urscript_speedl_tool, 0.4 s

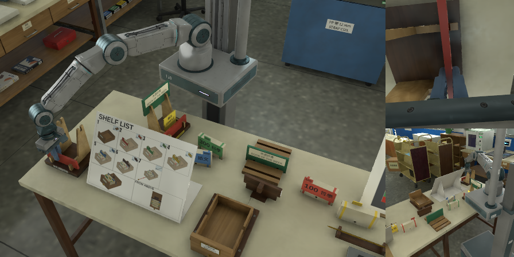R -565 1111 1009, 1 100 0, -45 0 -89, 8. Base. Camera 1930, -1 69 72, 100 2 0

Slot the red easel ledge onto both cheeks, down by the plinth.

speedl(in_tool([0.002, 0.001, 0.017, 0.00, -0.01, 0.00]), a=5)
rq_move(255)
set_base([0.000, 0.000, 0.000])
